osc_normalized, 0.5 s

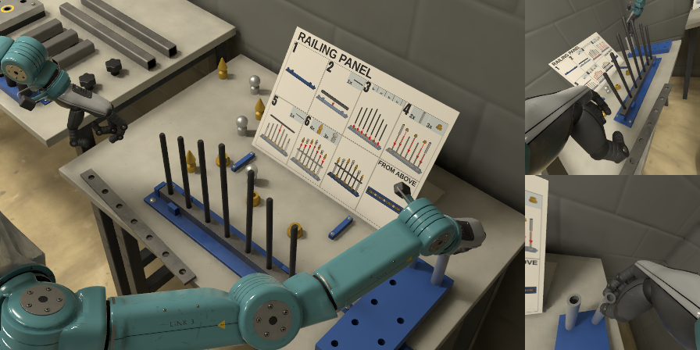R 731 -505 143, 20 27 -94, 80 -60 0, 13, tips 15 31 124, 25 58 126, 6 60 125. L 456 148 171, -15 -21 -97, -82 58 0, 23, tips 17 -20 107, 16 -74 108, 6 -43 74. Base. Camera -44 -760 1117, 51 47 -73, 67 -74 0

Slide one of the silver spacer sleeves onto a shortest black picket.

[-0.011, 0.009, 0.272, 0.000, 0.000, 0.007, 0.99, 0.005, 0.011, -0.002, 0.000, -0.009, 0.002, -0.004, -0.018, -0.004, 0.000, 0.000, 0.000, 0.000, 0.000, 0.000, 0.51, 0.000, 0.000, 0.000, 0.000, 0.000, 0.000, 0.000, 0.000, 0.000, 0.000, 0.000, 0.000]
